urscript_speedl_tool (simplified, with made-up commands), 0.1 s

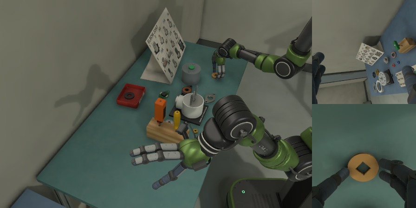R 368 1045 1335, 0 100 -2, 24 -2 -97, 49, tips 0 -34 146, 12 33 146, -12 33 147. L -17 575 361, -92 32 -23, 31 95 8, 126, tips 0 75 145, 12 -74 147, -12 -74 147. Base. Camera 1888, 0 70 72, 100 0 0

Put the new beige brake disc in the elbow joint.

right: speedl(in_tool([0.000, 0.000, 0.000, 0.00, 0.00, 0.00]), a=5)
right: rq_move(171)
right: set_thumb([0.000, 0.025, 0.000])
right: set_index([0.000, -0.025, 0.000])
right: set_middle([0.000, -0.026, 0.000])
left: speedl(in_tool([0.000, 0.000, 0.000, 0.00, 0.00, 0.00]), a=5)
left: rq_move(0)
left: set_thumb([0.000, 0.000, 0.000])
left: set_index([0.000, 0.000, 0.000])
left: set_middle([0.000, 0.000, 0.000])
set_base([0.000, 0.000, 0.00])
